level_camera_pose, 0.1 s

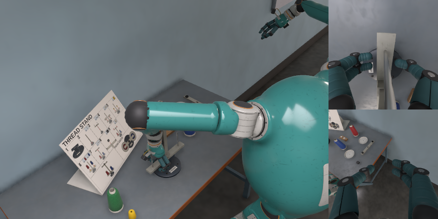R 517 705 1563, -70 71 13, 17 -1 99, 39, tips 0 -29 145, 12 28 147, -12 28 147. L -84 1031 917, 1 100 1, -72 0 69, 44, tips 0 32 129, 12 -30 131, -12 -30 130. Base. Camera 1088, -3 61 79, 100 5 0
R629676641430571513517499599039t500500500i500500500m500500500 L479758479501600501428500569044t500500500i500500500m500500500 B500500500

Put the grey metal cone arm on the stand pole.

R629676641430571513517499599040t500499500i500501500 L479756479501600501428500569045
